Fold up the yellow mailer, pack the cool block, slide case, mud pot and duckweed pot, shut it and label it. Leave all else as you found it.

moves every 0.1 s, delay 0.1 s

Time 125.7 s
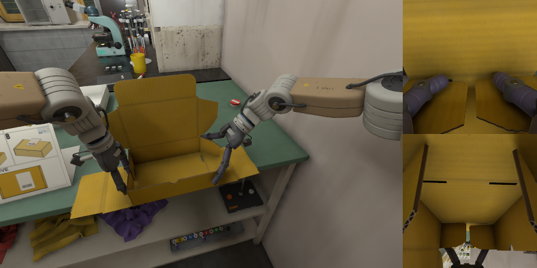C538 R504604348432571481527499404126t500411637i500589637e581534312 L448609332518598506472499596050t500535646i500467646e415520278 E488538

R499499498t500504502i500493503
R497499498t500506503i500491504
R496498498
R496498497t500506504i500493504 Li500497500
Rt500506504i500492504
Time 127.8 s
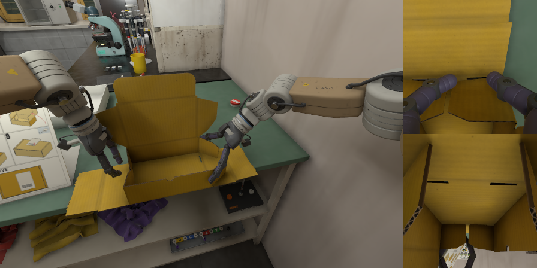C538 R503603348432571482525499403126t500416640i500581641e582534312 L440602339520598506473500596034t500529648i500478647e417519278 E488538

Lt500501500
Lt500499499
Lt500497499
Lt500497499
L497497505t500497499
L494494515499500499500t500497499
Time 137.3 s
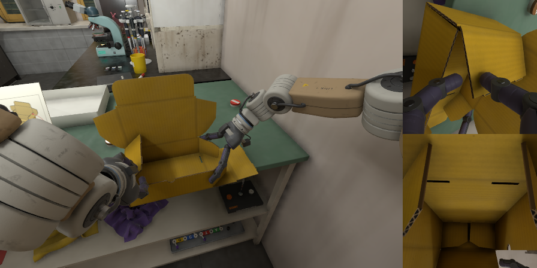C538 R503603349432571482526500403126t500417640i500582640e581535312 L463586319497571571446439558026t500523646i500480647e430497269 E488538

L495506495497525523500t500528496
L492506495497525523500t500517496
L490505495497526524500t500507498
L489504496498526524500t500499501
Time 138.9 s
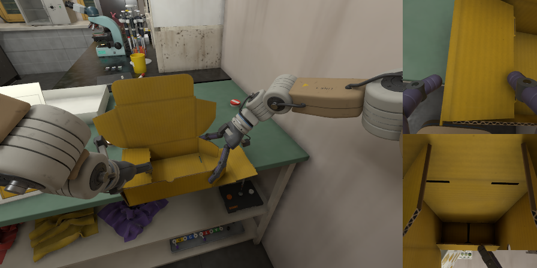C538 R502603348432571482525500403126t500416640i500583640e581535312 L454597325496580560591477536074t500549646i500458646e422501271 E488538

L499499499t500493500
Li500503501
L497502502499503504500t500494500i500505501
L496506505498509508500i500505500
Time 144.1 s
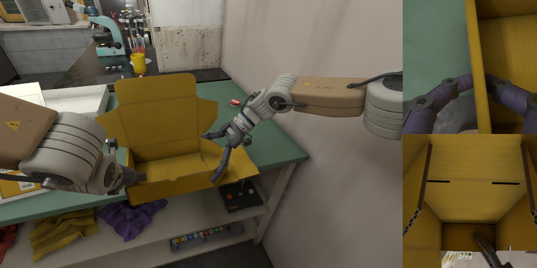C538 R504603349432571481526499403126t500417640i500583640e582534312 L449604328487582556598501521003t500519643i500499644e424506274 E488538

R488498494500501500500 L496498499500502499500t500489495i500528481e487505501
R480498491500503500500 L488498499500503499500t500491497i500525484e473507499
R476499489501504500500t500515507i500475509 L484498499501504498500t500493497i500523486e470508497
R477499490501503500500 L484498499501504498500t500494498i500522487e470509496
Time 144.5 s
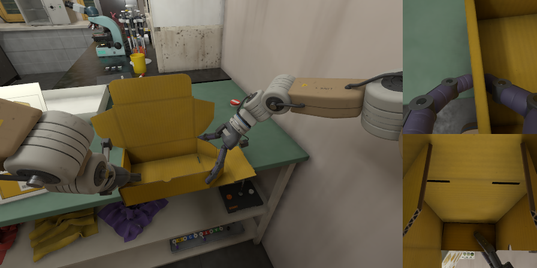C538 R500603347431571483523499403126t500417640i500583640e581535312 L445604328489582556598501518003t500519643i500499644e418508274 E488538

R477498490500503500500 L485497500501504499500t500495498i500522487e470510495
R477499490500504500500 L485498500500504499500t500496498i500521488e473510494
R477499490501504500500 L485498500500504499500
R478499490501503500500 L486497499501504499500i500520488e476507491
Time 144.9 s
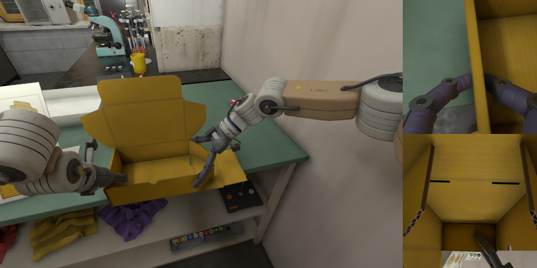C538 R491603344431571488517499401126t500416640i500583640e579536312 L435604328492582556599501513005t500519643i500498645e403511270 E488538

R485499492 L493497499501503499500i500521488e484507495
R492499495 Lt500496499
Li500521487
R496499497500500501500 Li500521488
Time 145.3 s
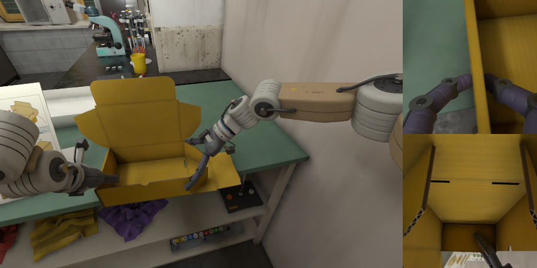C538 R489603343431571489516500401126t500416640i500583640e578536312 L432604328494582556599501510005t500520643i500498645e399513269 E488538

hold
R498498497500500500500t500512505i500481508 Lt500497498i500521487
R509497499t500504502i500494503
R523497501t500499499i500501499 Li500522487
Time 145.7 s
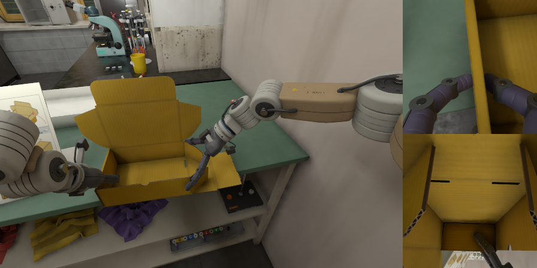C538 R490603343430571489516499401126t500416640i500584640e580536312 L433604328494582557599500510004t500521643i500501644e399513269 E488538

R532497502t500497498i500503498 Lt500490497i500521489
R533496503t500494496i500506496 Li500514493
R519497501t500490493i500509495 Lt500493499i500507498
R506498500t500492494i500508496 Lt500496500i500504499
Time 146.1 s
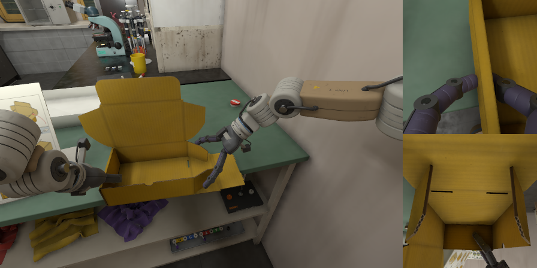C538 R502602345430571489515500401126t500410636i500588637e588535310 L434604328494582557600500510004t500523644i500503644e399513269 E488538

Ri500506497 Lt500497500i500505498
Ri500503498 Lt500495499i500508497
R500499498 Lt500494499
Ri500501499
Lt500493498
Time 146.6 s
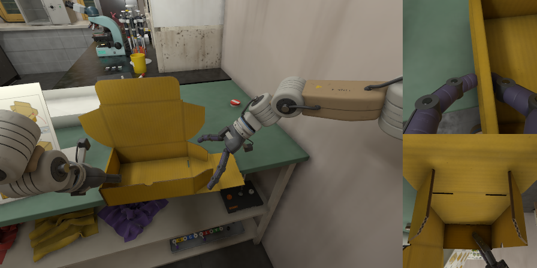C538 R502602345430571489516500401126t500405632i500594634e589535310 L434604328494582557600500510005t500524645i500502646e399513269 E488538

L499498499
hold
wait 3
R501498499 L501499498 B500501499
L502499498 B500503499
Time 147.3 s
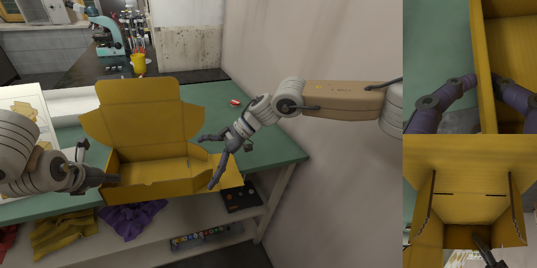C538 R502602345430571489516500401126t500405632i500594633e589535310 L433604328494582557600500510005t500523645i500502646e399513269 E488538

R502499500 L503499499 B500505498
R503499500 L503499499500499500500 B500506497
R504499501500499500500 L504498499 B500507497
R505498501 L505498499500499500500 B499508496
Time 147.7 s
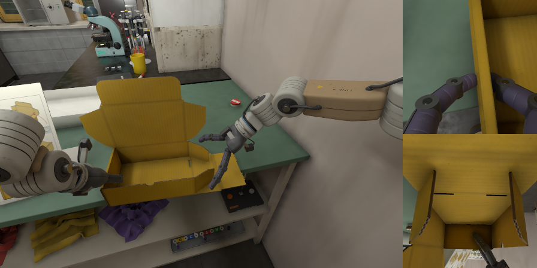C538 R503602345430571489516500401126t500405632i500594633e589535310 L435604328494582557599500511005t500523645i500502646e400513269 E488538

R505498501500499500500 L506499499 B499510495
R506498501 L507499498500499500500 B500512494
R506499502500499500500 L507498499500499500500 B500512494
R506499503500498500500 L507498500500498500500 B500513494
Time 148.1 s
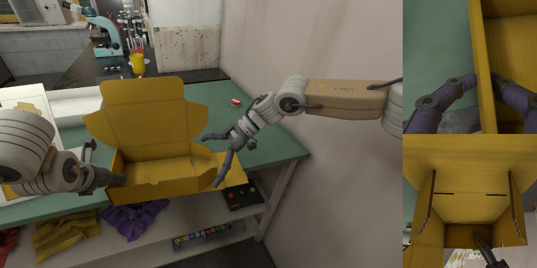C538 R506602346430571487517499402126t500405632i500594633e590534311 L437604328493582556599500512005t500523645i500502646e403513271 E488538

R507498503 L509498499 B500514493
R507498502 L509499499500499500500 B499515493
R508499502500499499500 L509499499500498500500 B499515493
R508498502500498500500 L509498499 B500516492
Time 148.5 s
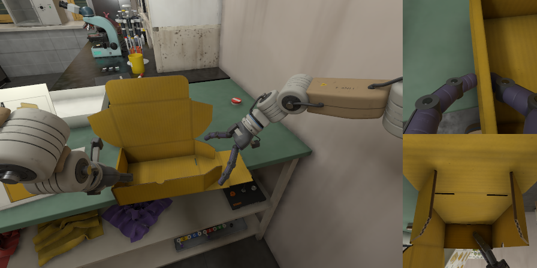C538 R509602348431571486519499402126t500405632i500594633e590534310 L442604328491582556599500515005t500523645i500502646e409512273 E488538

R508499504500498500500 L510499499501499499500 B500517492
R508499504500498500500 L509499499501498499500 B499517492
R508498503 L509498499500498500500 B499516492
R508498502501499500500 L510498499 B500516492
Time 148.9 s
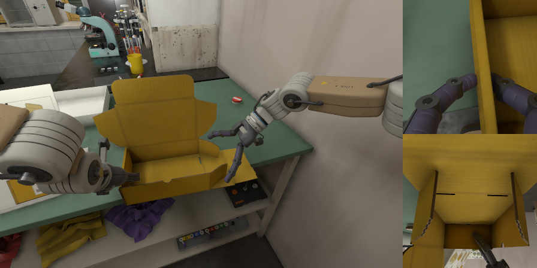C538 R513602350431571484522499402126t500405632i500594633e590534311 L446604328491582556599500517005t500523645i500502646e413512274 E488538

R508499503500498500500 L510499500500499500500 B500516492
R507499504500498500500 L509499500500498500500 B499516492
R507498503 L509499500500498500500 B499516493
R507498502500499499500 L508498499 B500515493
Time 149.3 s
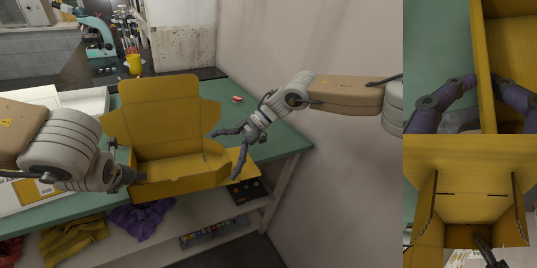C538 R516602352431570482524500403126t500405632i500594633e589534311 L450604329489582556598500519005t500523645i500502646e418513276 E488538

R507499502500498499500 L507499499500499500500 B500514493
R506499503 L507499500 B500513493
R506498502500499500500 L508498499501499500500 B499513494
R505498501500499500500 L506498499 B499511495
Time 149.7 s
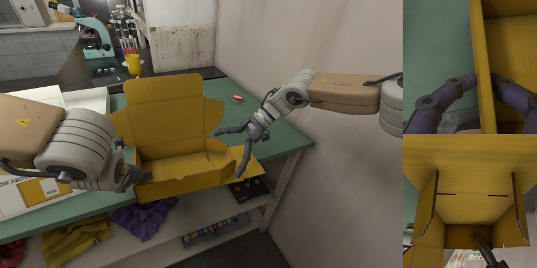C538 R519602354432571481526499403126t500405632i500594633e587533311 L453604329488582556598500521005t500523645i500502646e422513277 E488538

R504498501 L505498499500499500500 B500510495
R504499501500499500500 L505499500 B500509496
R503499501 L504499500500499500500 B500507497
R502498500 L503498499 B500506497
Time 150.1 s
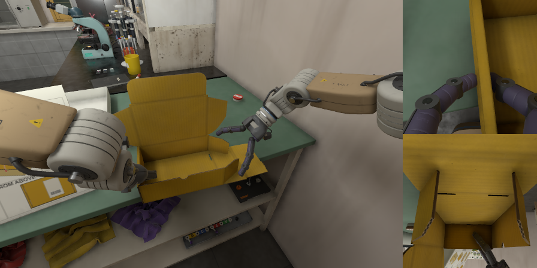C538 R522602355432571480528499404126t500405632i500595633e586534311 L456604330487582555597500523005t500523645i500502646e425513278 E488538

R502498499 L502498499 B500505498
R501498499 L501499499 B500503498
L500499499
R500499498500499500500
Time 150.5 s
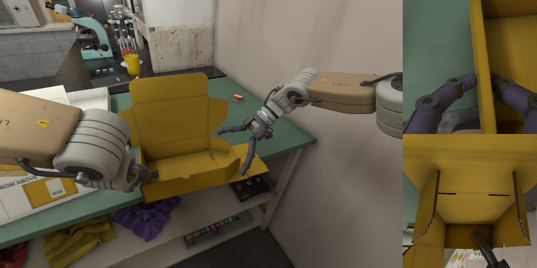C538 R522602356432571480528499404126t500405632i500594633e586534311 L457604330487582555597500523005t500523645i500502646e426514278 E488538

hold
hold
R504486490t500507506i500493505 Lt500493498i500507497
R509474482500500501500t500512509i500488508
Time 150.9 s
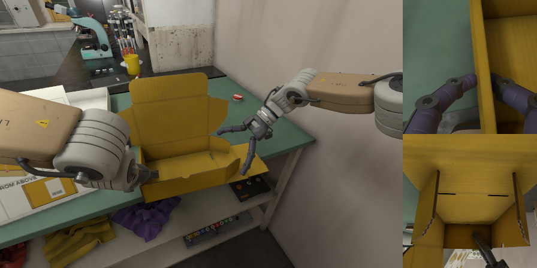C538 R523600354432571479529499404126t500406633i500594634e587532310 L457604330487582555597500523005t500523645i500502646e426514278 E488538

R510469479500501501500t500512509
R506471480500502501500t500513508i500487508
R491476482500504501500t500511506i500487507
R474481485500506502500t500510504i500488505
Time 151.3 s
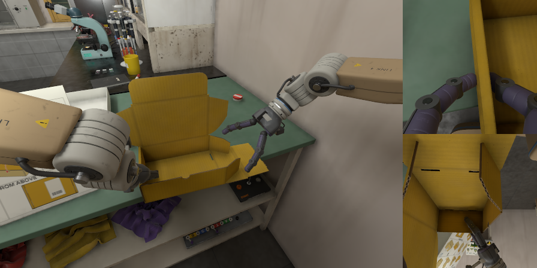C538 R524589347430570483525500403126t500422644i500579644e599526305 L456604330487582555597501523005t500523645i500502646e425514278 E488538

R462488490499508502500t500507502i500489503
R456493493499510502500t500505500i500488501
R454496494500510502500t500504500i500487501
R455496495501510502500t500505500i500488500
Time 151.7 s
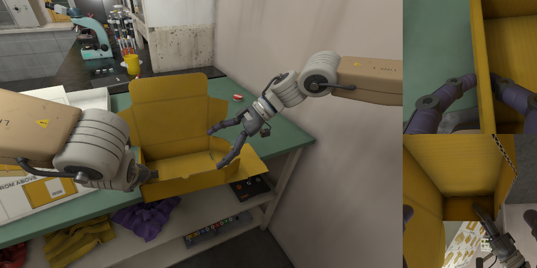C538 R506586344427568492511500401116t500431646i500564647e597528307 L456604330487582555597500523005t500523645i500502646e426514278 E488538

R454496495500510502500t500510500i500489500
R453496494500511502500t500510500i500489500
R453496494501510502500t500509500i500488500e472502508
R453496495501510502500t500507500i500488500e470501508
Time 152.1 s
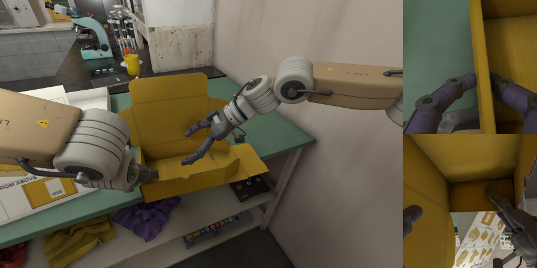C538 R489585342425566501498500400095t500441646i500552647e590530309 L456604330487582555597500523005t500523645i500502646e426514278 E488538

R454499496500509502500t500507500i500488500e466503507
R455502496500507502500t500508500i500488500
R456505497t500509500i500488500
R459508498t500509500i500488500
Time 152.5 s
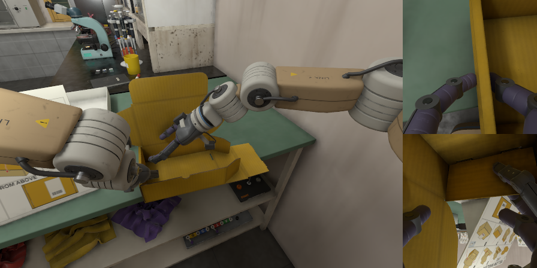C538 R469585341424564509487499401071t500450646i500538647e575531312 L457604330487582555597500523005t500523645i500502646e426514278 E488538

R475511499501501500500t500509500i500488500
R491511499t500508500i500488500
R499507499t500511500i500487500
Rt500512500i500487500
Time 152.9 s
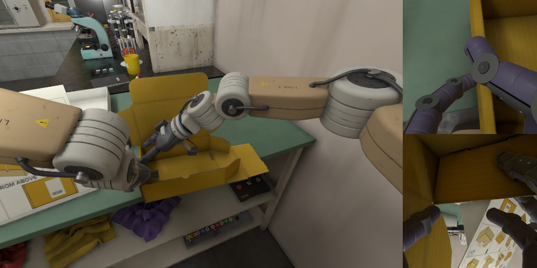C538 R460590341424564510486500401047t500461646i500524647e564534312 L457604330487582555597500523005t500523645i500502646e426513278 E488538

R501499499t500512500i500488500
Rt500513500i500494500
Rt500513500i500495500
Rt500513500
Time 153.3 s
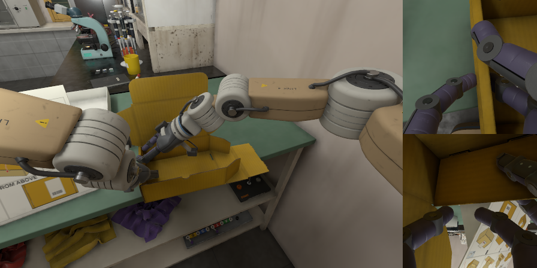C538 R460590341424564511486500401020t500476646i500513647e564535312 L457604330487582555597500523005t500523645i500502646e426513278 E488538

Rt500503499i500494498
Rt500510495i500483492
R501499499t500504499i500495498
Rt500512496i500488494
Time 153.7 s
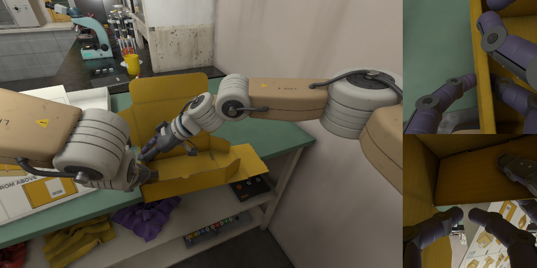C538 R460590341424564511486500401000t500487644i500502643e564535312 L457604330487582555597500523005t500523645i500502646e426514278 E488538

Rt500511496i500489494
Rt500500502i500508503
R500500499
R500504499
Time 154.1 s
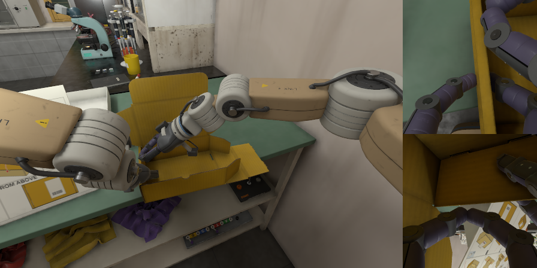C538 R460590341424564511486500401000t500490645i500505644e564535313 L457604330487582555597500523005t500523645i500502646e426514278 E488538

R500507499
R500507499
R501509499
R502511499
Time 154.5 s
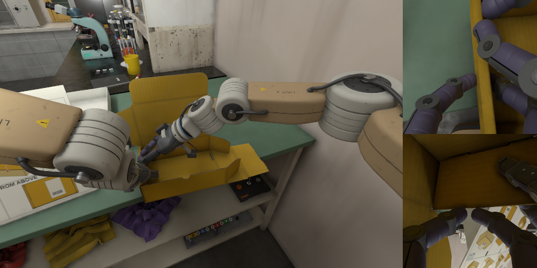C538 R459592342423563511486500401003t500489646i500509645e564536313 L457604330487582556597500523005t500523645i500502646e426514278 E488538

R502513499i500502502
R503515500i500503503
R503516500
Ri500505504 Lt500492497i500508495
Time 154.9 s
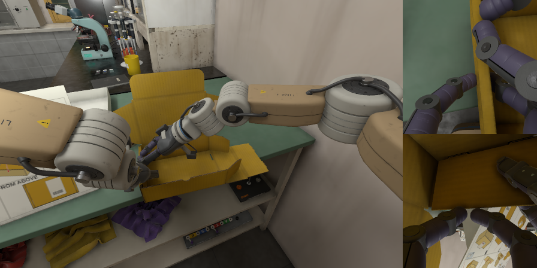C538 R459592342422562511487500401002t500489646i500508644e564538314 L456604331487582556597501523005t500523645i500502646e426514279 E488538

Li500507496
Ri500506505
Ri500507505 Lt500491497i500510495
R503517500 Lt500493498i500507497
R503519500i500508505 Lt500492498i500509496
R502520500 Lt500493498i500507497
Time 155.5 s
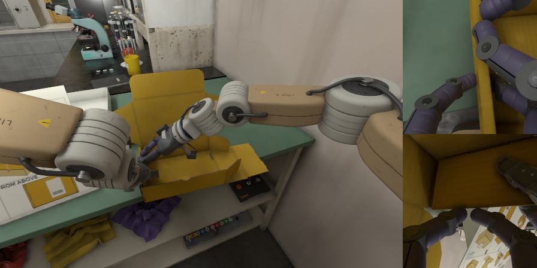C538 R459592342422562510487500401003t500489646i500508645e564538314 L456604331487582555597501523005t500523645i500501646e426514279 E488538

Ri500509506
Lt500491497i500510495
R503520500 Lt500493498i500508496
Ri500510507
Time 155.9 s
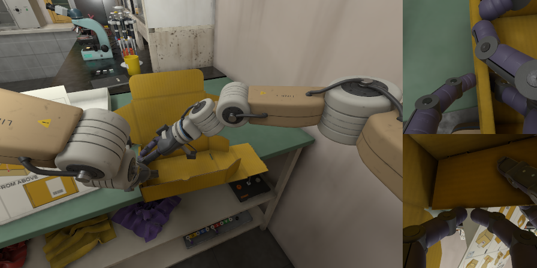C538 R459592342422561510487500401003t500489646i500508645e564538314 L456604331487582555597501523005t500523645i500501647e425514279 E488538

R502516500i500511507
R502509500
R501503499i500511506
R501496498i500511505
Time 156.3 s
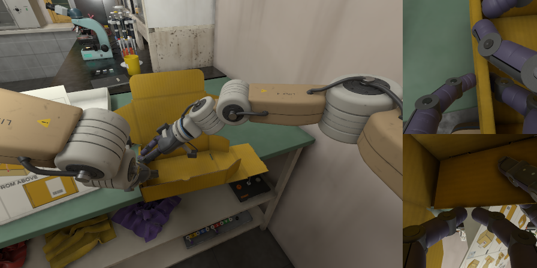C538 R459592342423563510486500401005t500489646i500510648e564537313 L456604330487582555597500523005t500523646i500501646e426514279 E488538

R500493497 Lt500492497i500509495
Ri500506501 Lt500491496i500511494
Ri500495497 Lt500493497i500508496
Ri500492495
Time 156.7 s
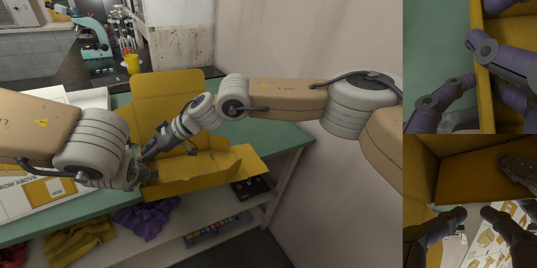C538 R460590341424564511486500401013t500489646i500518651e564535313 L457604330487582555597500523004t500523645i500502646e426513278 E488538

Ri500492496
Lt500493498
R501499500500501500500i500498499
hold
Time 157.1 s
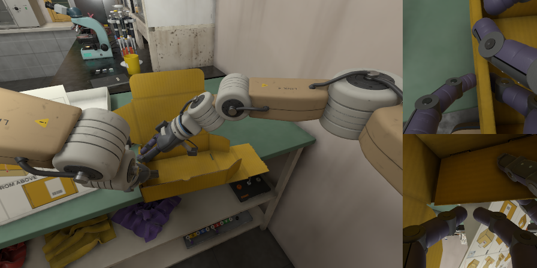C538 R460590341424564511486500401006t500489646i500511647e564535313 L457604330487582555597500523005t500523645i500502646e426513278 E488538

R501499500
hold
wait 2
R500503498
R500507498
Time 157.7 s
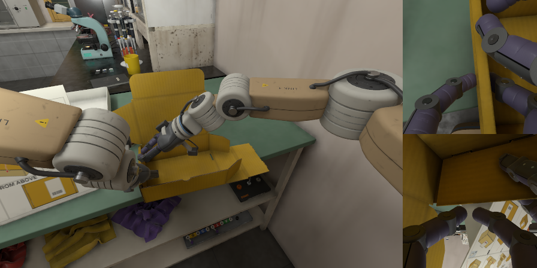C538 R460590342424564511485500401005t500489646i500510647e565535313 L457604330487582555597500523005t500523645i500502646e426513278 E488538

R500507499
R501507499
R502510500
R502513500
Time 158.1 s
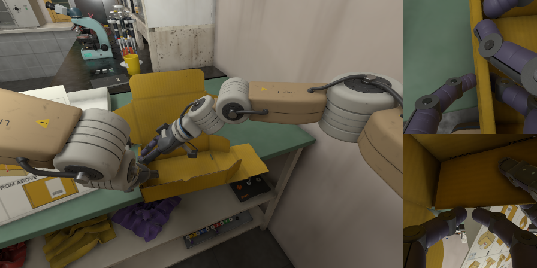C538 R460592342423563511485500401004t500489646i500510646e564537313 L457604330487582555597500523005t500523645i500502646e426514278 E488538

R502515500
R502516501i500502502
Ri500503503
R503516501i500503504
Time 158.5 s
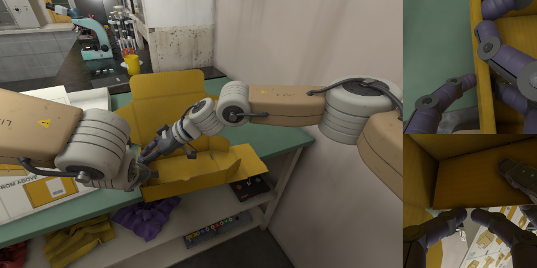C538 R459592342422562511486500401003t500489646i500509644e564538314 L456604330487582556597501523005t500523645i500502646e426514279 E488538

Ri500503504
Ri500504505
hold
R502516501
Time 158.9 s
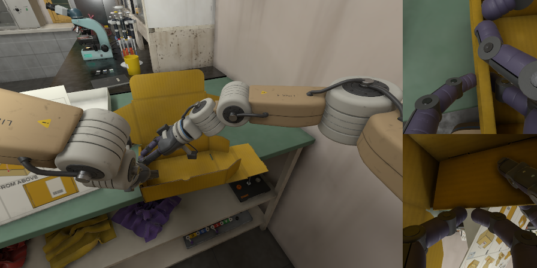C538 R459592342422562511486500401003t500489646i500509644e565538314 L456604331487582555597501523005t500523645i500502646e426514279 E488538

R502518501i500505505
R502520501
Ri500506505e494504500
hold
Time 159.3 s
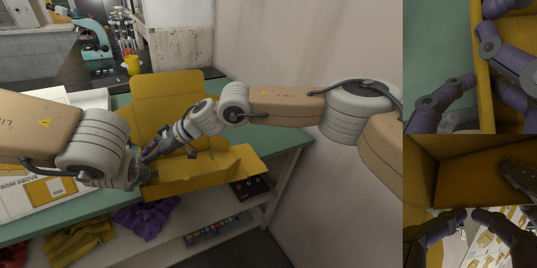C538 R459592342422561511486499401004t500489646i500509645e565538314 L456604331487582555597501523005t500523645i500501646e425514279 E488538

Ri500506506
Ri500506506
R501518500t500494500i500513506
R500509500t500482500i500528504
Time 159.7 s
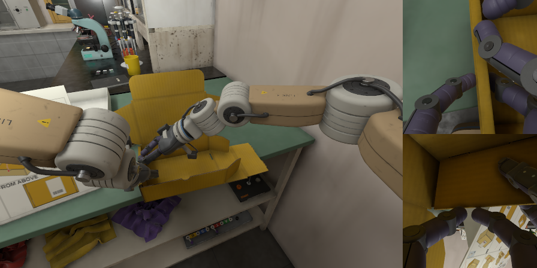C538 R459592343422561511486499401004t500489646i500509646e564537314 L456604331487582555597501523005t500523645i500501646e425514279 E488538

R498498499t500472500i500546501
R497488496t500466500i500562495
R501478496501499498500t500470499i500551492 Lt500492497i500510495
R520478497501496496500t500481499i500515496 Lt500493498i500508496
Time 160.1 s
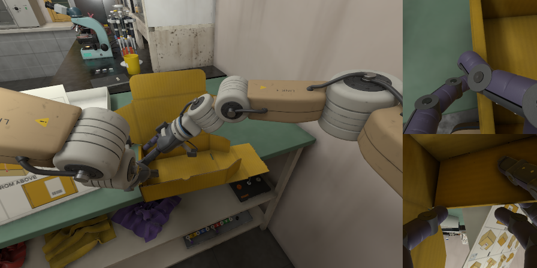C538 R459590342424564511485499401068t500462647i500546649e564535312 L457604330487582555597500523005t500523645i500501646e426513278 E488538

R538485499501494495500i500494501
R546491501500493494500i500488503
R549494503500492493500i500492502
R547497505500492493500e522485495
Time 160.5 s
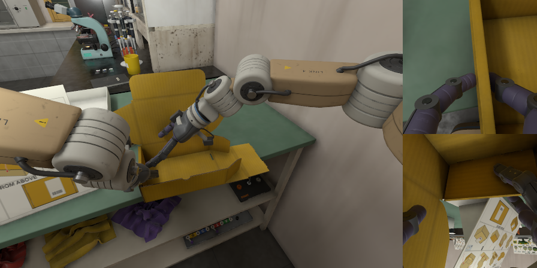C538 R473584342428569506493501400100t500443646i500560646e574528312 L457604330487582556597500523005t500523645i500501646e426513278 E488538

R546499507500492493500
R546501510500492493500
R546503511500492493500
R546503511500492493500
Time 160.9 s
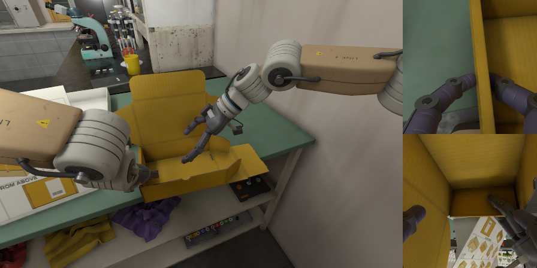C538 R493584345434576499504502400097t500443646i500557647e583523309 L457604330487582555597500523005t500523645i500501646e426514278 E488538

R546503511500492492500
R546503511500492492500
R545503511501492493500
R544504511501492493500
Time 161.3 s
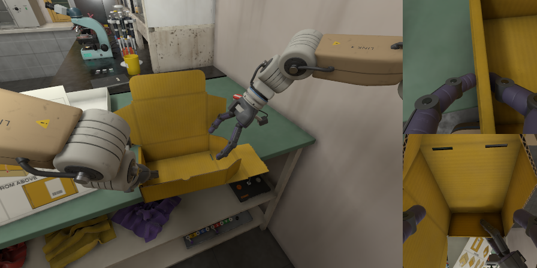C538 R514586350443582491517501401097t500443646i500557647e586519308 L457604330487582555597500523005t500523645i500501646e426514278 E488538

R541503510500492493500
R524501505500495495500
R508499501
hold
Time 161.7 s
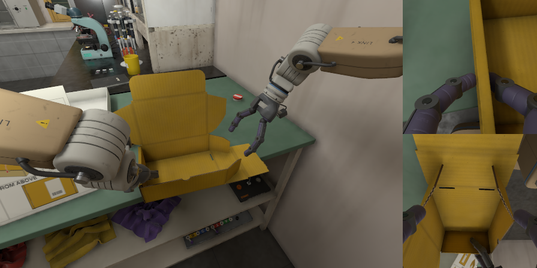C538 R531588355451586486527500404097t500443646i500557647e584516307 L456604330487582555597501523005t500523645i500501646e426514278 E488538

hold
hold
hold
R498500497
hold
